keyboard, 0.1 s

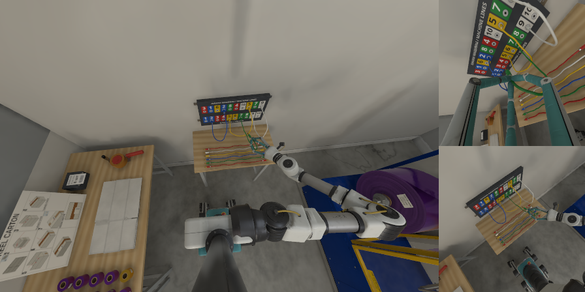R 212 857 471, -49 42 76, 7 89 -45, 3, tips 0 -9 199, 7 1 196, -7 1 197. Base. Camera 1137, -1 89 45, 100 1 0

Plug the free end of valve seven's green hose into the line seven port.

> d15 r14 w9 i1 e3 l1 z6
